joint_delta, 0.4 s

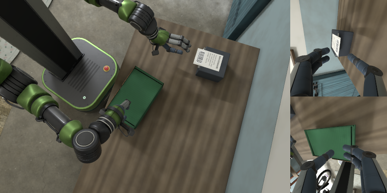R joints 2 18 91 62 -101 105, 565 -90 149, 0 35 -94, 2 -94 -35, 21, tips 0 -20 145, 12 18 146, -12 19 147. L joints 0 -5 104 -8 -70 17, 608 273 100, 90 26 -35, -33 -11 -94, 45, tips 0 32 145, 12 -30 147, -12 -30 146. Torso joints 664. Base. Camera 695 -127 929, -12 16 -98, 82 57 -1

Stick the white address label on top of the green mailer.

R500500501500500500501t500501500i500500500m500500500 L507515464497525488499t500500500i500501500m500500500 B500500500
